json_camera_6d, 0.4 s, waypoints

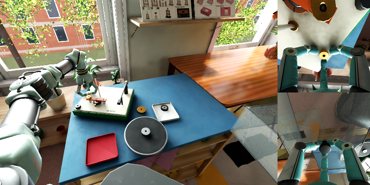R 456 109 237, 0 79 62, -91 -25 32, 15, tips 0 -13 144, 14 10 144, -13 10 145. L -317 6 784, 0 79 62, -62 49 -62, 32, tips 0 25 132, 21 -12 132, -21 -12 133. Base. Head 24 38. Camera 535, 0 -79 -62
{"right": {"position": [0.456, 0.109, 0.237], "rotation": [-0.409, 0.566, -0.716, -0.913, -0.249, 0.324], "gripper": 0.015, "thumb": [0.000, -0.013, 0.144], "index": [0.014, 0.010, 0.144], "middle": [-0.013, 0.010, 0.145]}, "left": {"position": [-0.317, 0.006, 0.784], "rotation": [0.786, 0.380, -0.487, -0.618, 0.487, -0.618], "gripper": 0.032, "thumb": [0.000, 0.025, 0.132], "index": [0.021, -0.012, 0.132], "middle": [-0.021, -0.012, 0.133]}, "base": [0.000, 0.000, 0.000], "head": [0.418, 0.664]}

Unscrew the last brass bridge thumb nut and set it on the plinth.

{"right": {"position": [0.455, 0.107, 0.236], "rotation": [-0.409, 0.566, -0.716, -0.913, -0.250, 0.324], "gripper": 0.041, "thumb": [0.003, 0.015, 0.124], "index": [-0.033, -0.014, 0.081], "middle": [0.033, -0.012, 0.093]}, "left": {"position": [-0.314, -0.026, 0.749], "rotation": [0.533, 0.524, -0.665, -0.846, 0.331, -0.417], "gripper": 0.034, "thumb": [0.000, 0.024, 0.132], "index": [0.021, -0.012, 0.132], "middle": [-0.021, -0.012, 0.133]}, "base": [0.000, 0.000, 0.000], "head": [0.418, 0.664]}
